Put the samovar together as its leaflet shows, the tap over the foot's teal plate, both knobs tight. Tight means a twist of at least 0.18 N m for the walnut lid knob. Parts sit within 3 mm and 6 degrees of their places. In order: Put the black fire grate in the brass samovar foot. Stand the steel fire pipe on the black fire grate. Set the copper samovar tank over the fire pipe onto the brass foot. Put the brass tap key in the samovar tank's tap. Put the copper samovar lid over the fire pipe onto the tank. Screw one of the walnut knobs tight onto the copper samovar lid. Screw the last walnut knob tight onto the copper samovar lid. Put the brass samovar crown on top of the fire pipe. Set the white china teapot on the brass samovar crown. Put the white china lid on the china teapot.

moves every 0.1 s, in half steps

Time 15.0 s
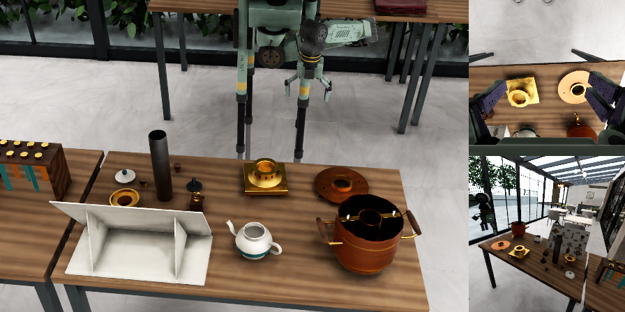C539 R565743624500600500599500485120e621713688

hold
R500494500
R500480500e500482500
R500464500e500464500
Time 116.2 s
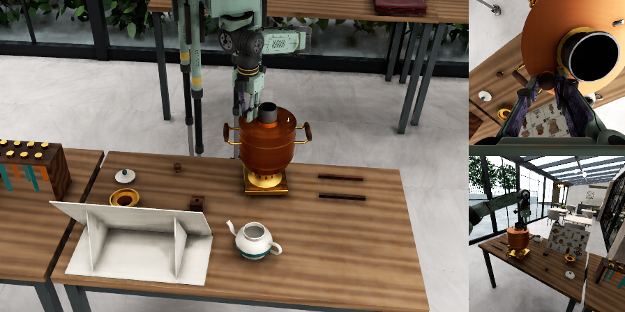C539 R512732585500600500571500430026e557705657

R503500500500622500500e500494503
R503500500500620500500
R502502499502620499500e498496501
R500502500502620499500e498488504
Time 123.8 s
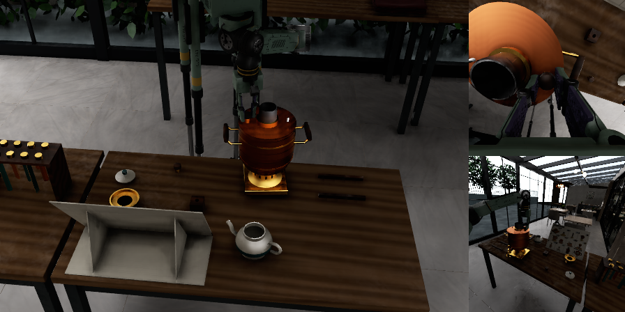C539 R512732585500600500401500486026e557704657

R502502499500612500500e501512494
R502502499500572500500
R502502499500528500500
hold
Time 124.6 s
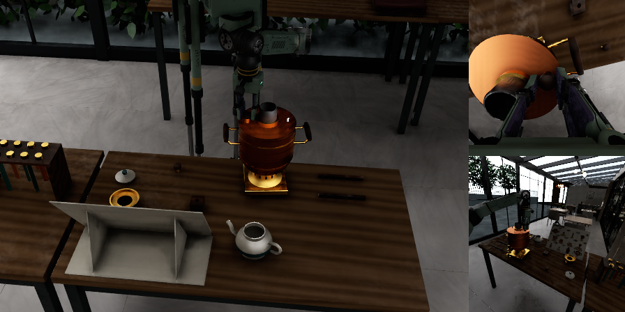C539 R512733585500600500407500536028e557706656

R500500500500430500500e500486507
R500498503500406500500
R499498506500394500500e501480512
R496500505500388500500
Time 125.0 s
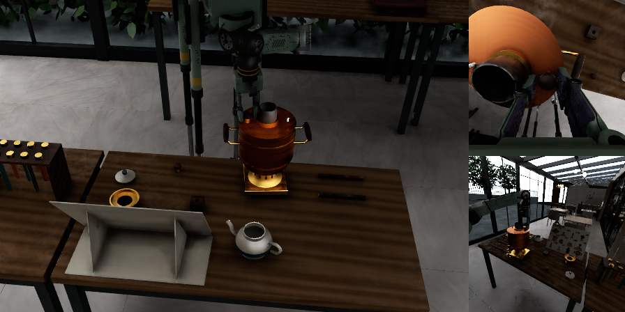C539 R512733586500600500404500472033e557703658

R495500504500384500500e498478511
R494500499500384500500
R496500498500386500500e494476509
R496500495500386500500
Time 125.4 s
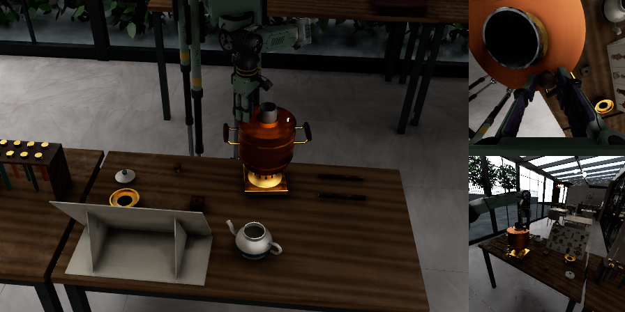C539 R511733586500600500458500409033e556698660

R498498497500386500500e492476509
R499500496500386500500
R502500496500386500500
R504500495500386500500e500498500
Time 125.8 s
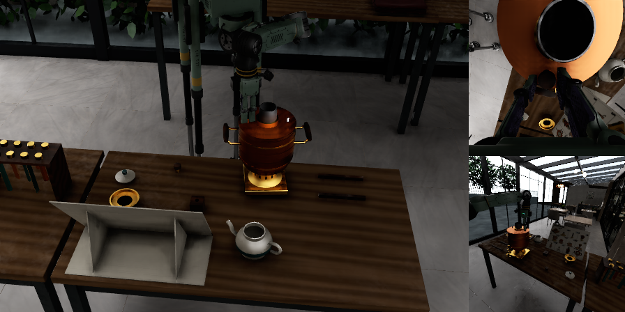C539 R511733585500600500540500408033e554694661

R506500498499386498500
R506500501500386500500e504504502
R504500505500384500500
R502502503500388500500e506506501
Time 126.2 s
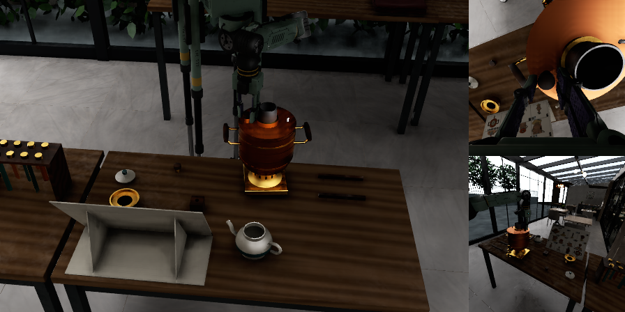C539 R512733585500600500595500468033e555694661

R501500502500392500500
R501500502500434500500
R501498502500474500500
R500500500
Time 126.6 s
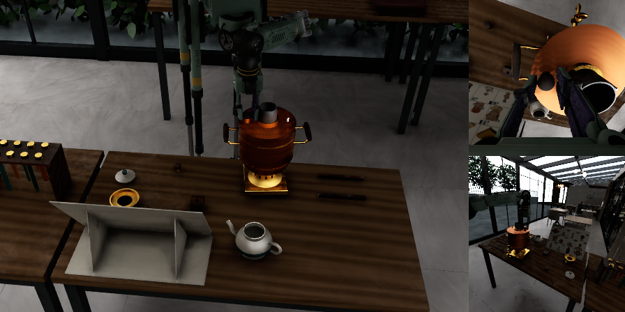C539 R513733585500600500598500520033e555694662

hold
hold
hold
R500500500500504500485
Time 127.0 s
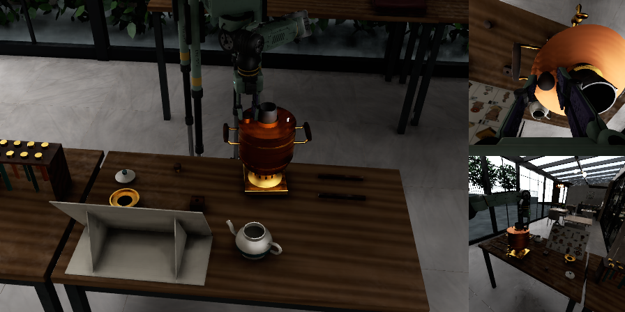C539 R513733585500600500598500520033e555694661

R500500500500512500500
R500500500500540500500
R500500500500572500500
R501500502500598500500e505518494
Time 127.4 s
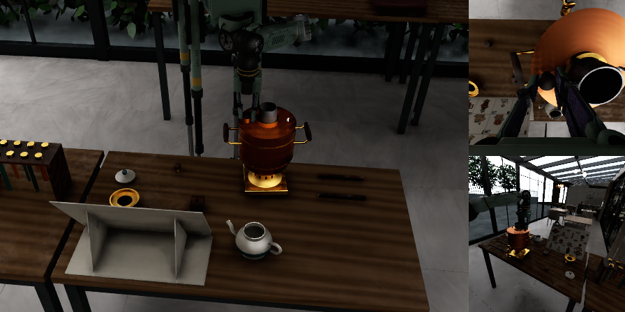C539 R512733585500600500598500482026e556697660

R503500500500610500500
R503500500500614500500e504520492
R503500500500616500500
R502500499500618500500e501520492
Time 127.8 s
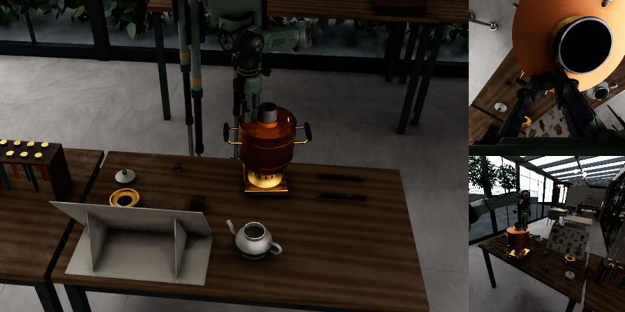C539 R512733585500600500551500414026e557701658

R502502499500618500500
R502502499500614500500e501518492
R501502502499616498500e501510494
R503502500499618498500e501496502
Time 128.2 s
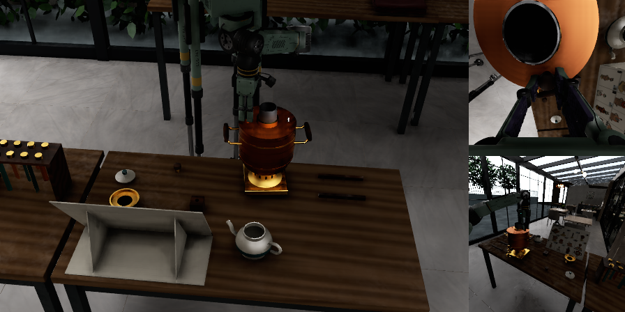C539 R512733585500600500469500405026e557705657

R502502499500616500500e500494503
R502500499500616500500
R502500499500616500500e500500500
R502500499500618500500e499488506
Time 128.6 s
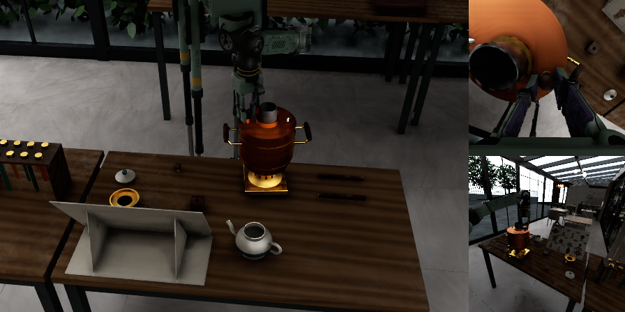C539 R512733585500600500412500452026e557705657

R503500500499608498500
R502500499499568498500
R502500499500528500500
hold
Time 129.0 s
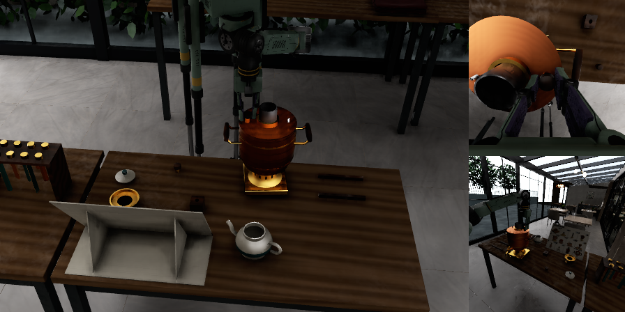C539 R513733586500600500400500502026e557705657

R499502498500502500490
R499502498500504500500
R499502498500528500500e500498500
R499500496500548500500
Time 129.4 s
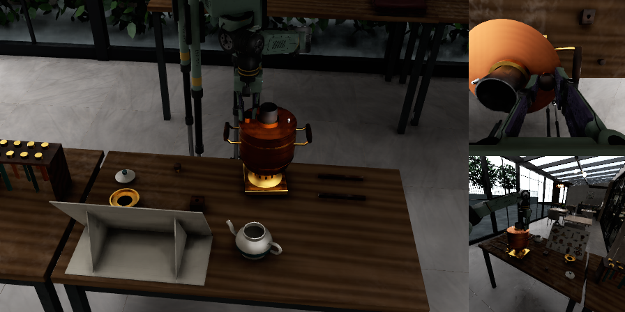C539 R513733586500600501401500515026e557705657

R498502497498538501500
R499502498
hold
hold
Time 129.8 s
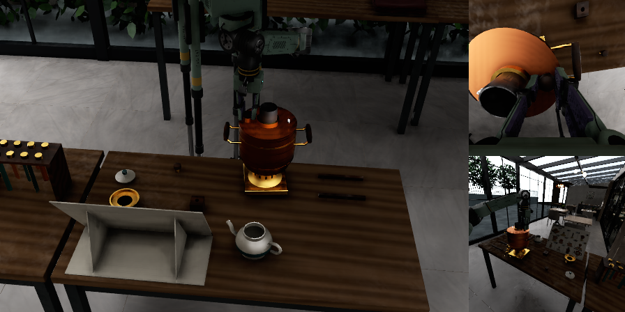C539 R513733586500600500404500527025e557706656

R498502494499494498500
R500502490499484498500
R501502487500480500500
R500500490500480500500
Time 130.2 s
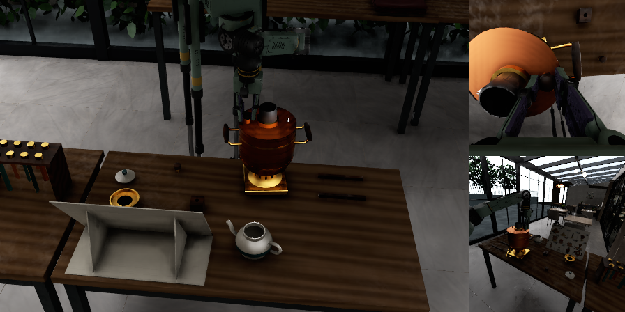C539 R512733584500600501401500517025e556706656

hold
hold
R500500503499502498500
R500500507500506500500e505494506
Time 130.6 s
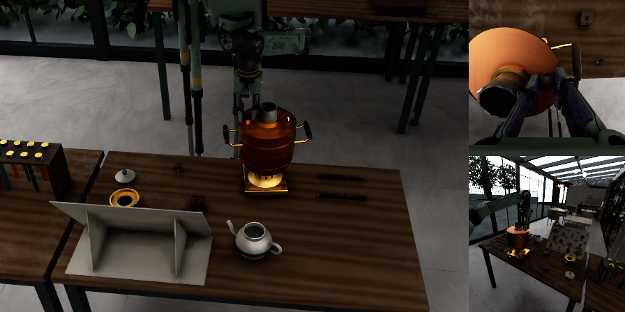C539 R512733584500600500401500514025e556706655

R500500510500508500500
R503500510500508500500
R502502506
R502502503
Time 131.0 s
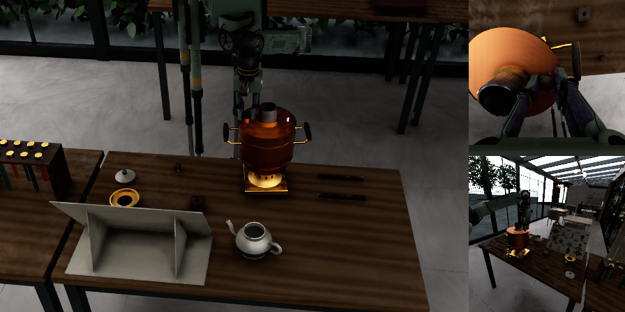C539 R512733585499600499402499519025e557705657

hold
hold
R503502500502500499514
R503502500502500499508
hold
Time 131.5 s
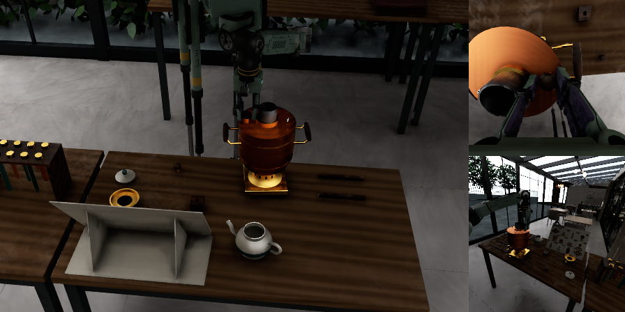C539 R513733585500600500402500520033e557705657

hold
R498496501
R498488501
R500474500
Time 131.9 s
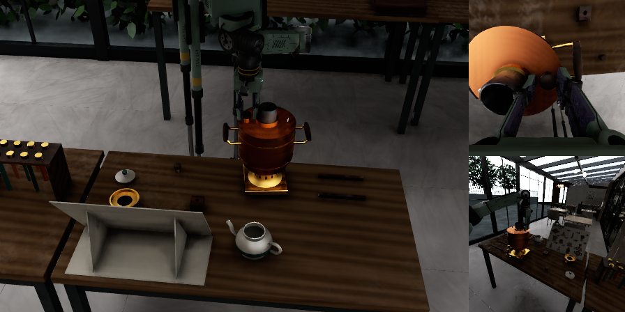C539 R513732586500600500402500519034e557705657

R500460500
R495454504500496500500
R487458509500488500500e485472503
R477472519500476500500e493474508
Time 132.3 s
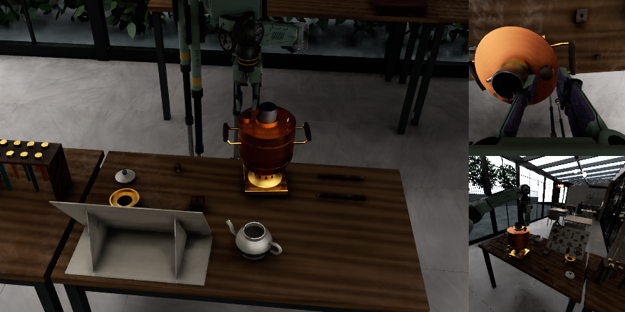C539 R512724586500600500402500517034e554700657

R465492530499464498500e503484510
R454516539500452500500e511496512
R445534547500440500500e514500512
R441542551500436500500e514498512
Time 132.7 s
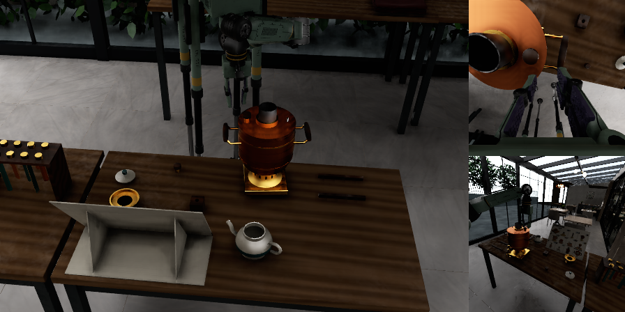C539 R502725595500600500402500481034e556698659

R439544552501434502500e510494510
R438548548501432502500e505496506
R442552535501434502500e496494501
R441558524501436502500e487494492
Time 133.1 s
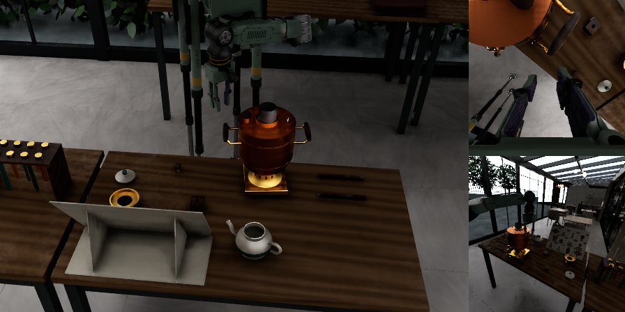C539 R489736604501600500422500437034e556697661

R441564511501434502500e483514477
R444568501501434502500e480534465
R444572494500434500500
R444572491498434501500
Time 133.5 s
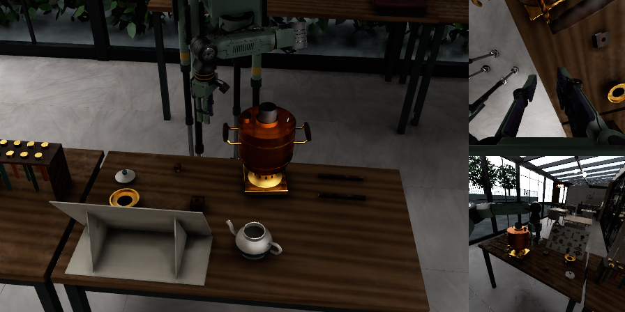C539 R477750605501600501460501408034e551701655

R442574493498434501500e470538462
R445572493498434501500e470542462
R444574491500434500500e464530467
R444572491498434501500e459520471
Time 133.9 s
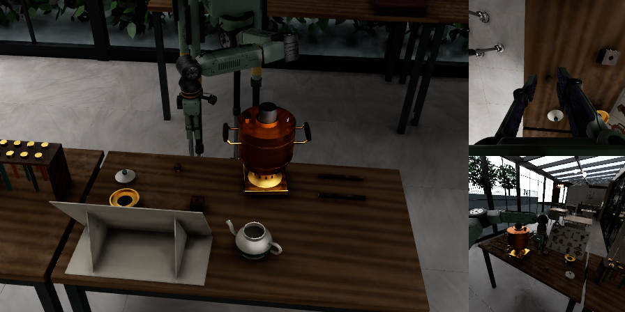C539 R465766604501600500508500400034e544708647

R444574491498434501500e457520472
R448568493498438501500e459518475
R454560494498444501500e462518478
R464548494498456501500e467516482
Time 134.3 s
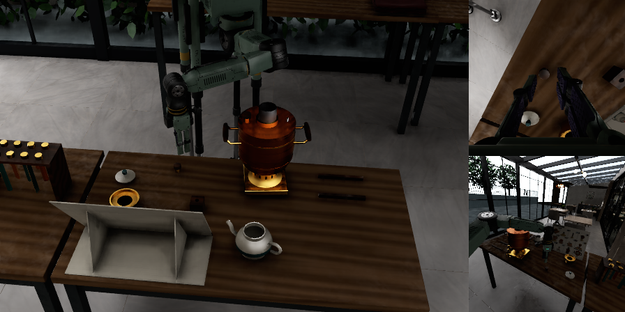C539 R454781602501600500552500414034e535712641

R476532495500472500500
R486518498500484503500
R494506499
R500500500500498500500
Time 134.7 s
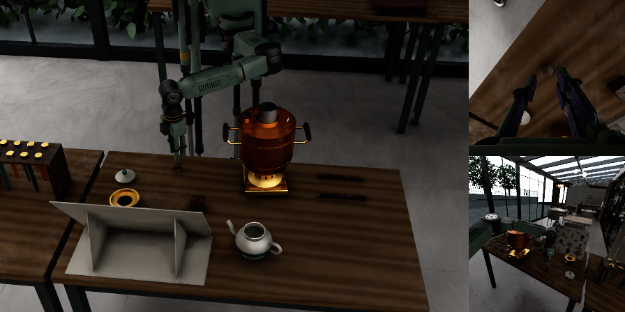C539 R450786602500600500563500422034e532714640

hold
hold
R500506500500500500516
R500514500
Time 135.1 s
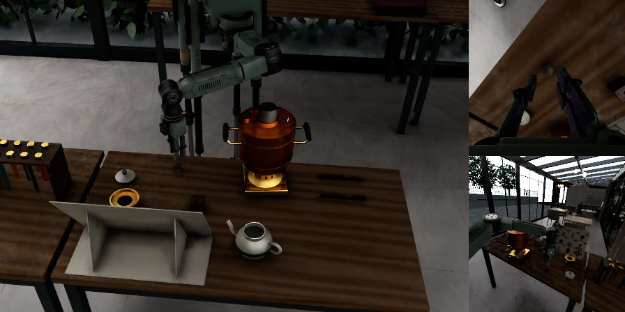C539 R450786602500600500564500423035e531714640

R499528498
R499538498
R499544498e499518496
R498544501e496518495
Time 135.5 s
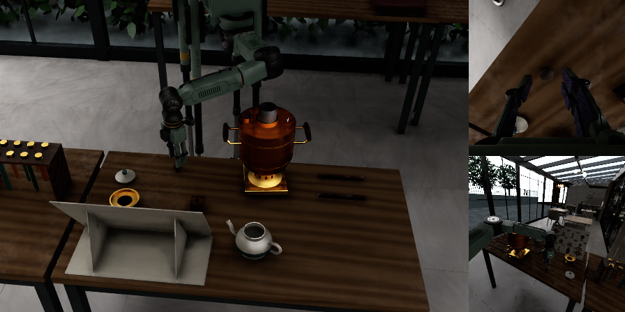C539 R450793601500600500564500423050e531718639

R498536501e498514497
R500530500
R500516500
R500510500
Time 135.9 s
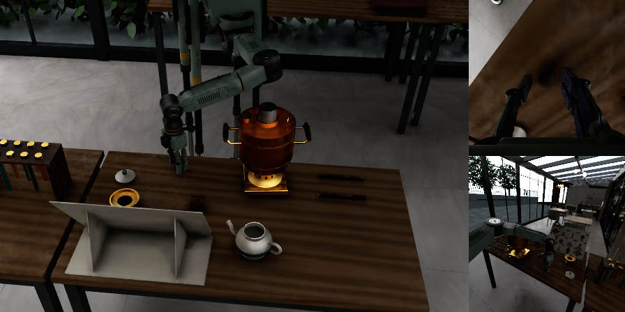C539 R450799602500600500564500423050e531721638

R500504500
hold
hold
R500500500500500500467
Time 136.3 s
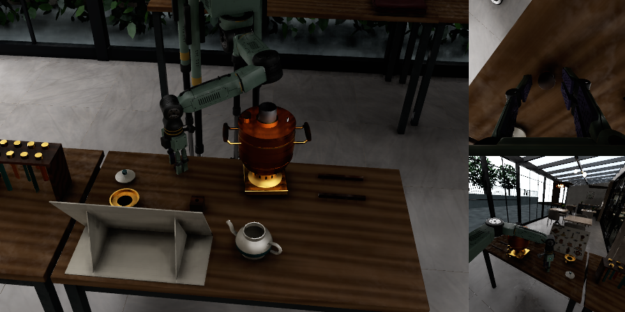C539 R450800602500600500564500423050e531721638

hold
hold
hold
hold
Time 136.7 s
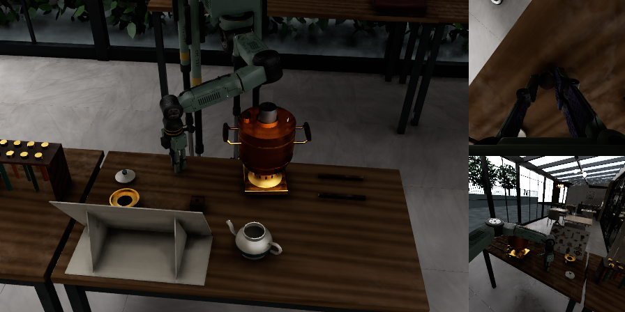C539 R450800602500600500563500423027e531721638

hold
hold
hold
hold
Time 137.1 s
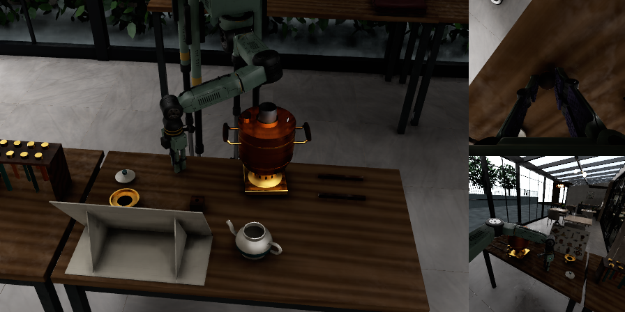C539 R450800602500600500564500423026e531721638

hold
R500496500
R500490500
R500482500
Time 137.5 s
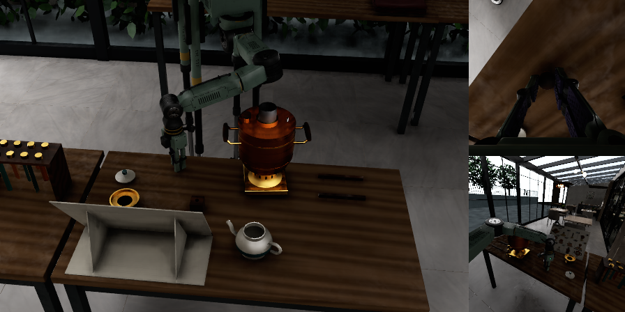C539 R450799602500600500564500423026e531721638

R500470500
R500462500
R500462500
R500468500e501480504
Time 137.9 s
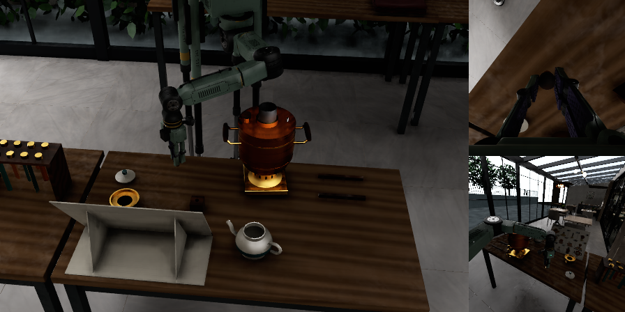C539 R450792602500600500563500423026e531718639

R500478500e501482504
R500488500
hold
R500498500
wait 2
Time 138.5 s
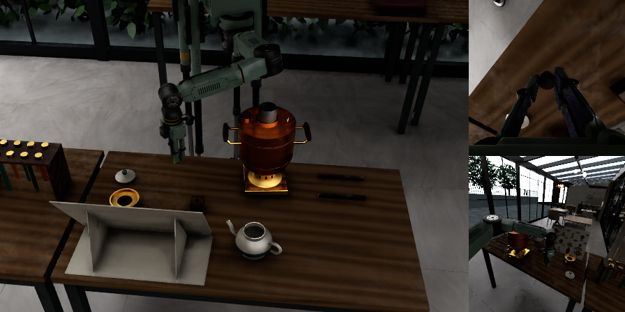C539 R450789602500600500563500423026e531715639

R508492504500494500500
R518482511500486500500
R534468520500476500500
R547456527500466500500
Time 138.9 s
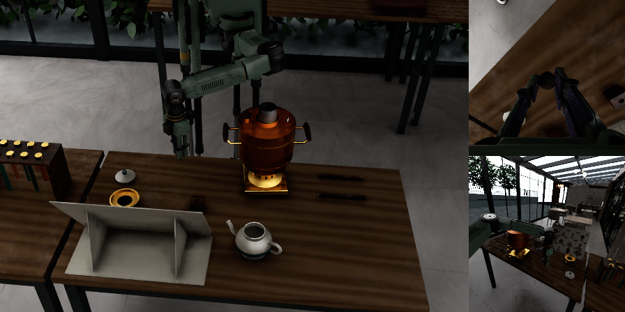C539 R454785604500600500571500429026e535713641

R560444535500458500500
R567436540502452499500e569476544
R574432543502446499500e572494544
R572434541503448500500e569498546
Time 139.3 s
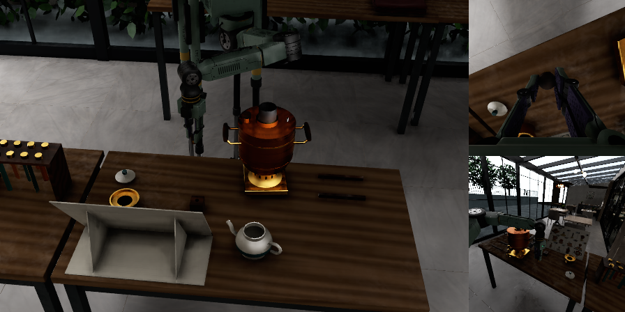C539 R466774611500600499588500453026e550708650

R572434541503448500500e565484554
R571432542502448499500e557484555
R571432542502446499500e555490554
R571432540502448499500
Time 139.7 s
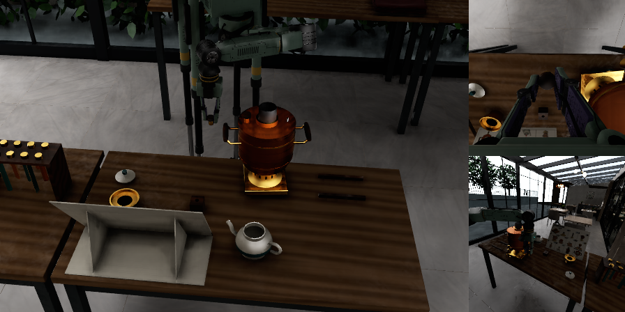C539 R483758621500600499600500495026e563705662

R575432534502448499500
R577432528502448499500
R581434515503446500500
R584434503503446500500
